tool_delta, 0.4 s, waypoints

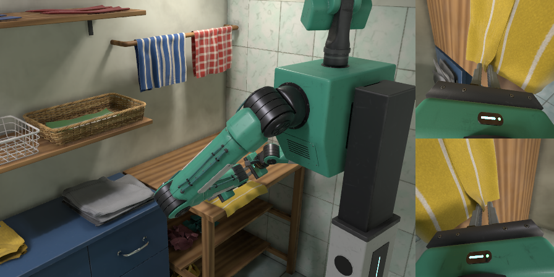R 162 865 1665, -52 71 48, -51 -70 50, 14. L 3 867 1472, -51 71 48, 52 70 -49, 14. Base. Camera 894, 0 38 92, 100 0 0

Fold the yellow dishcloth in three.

R500495493500500500500 L500504494500500500500 B500500500
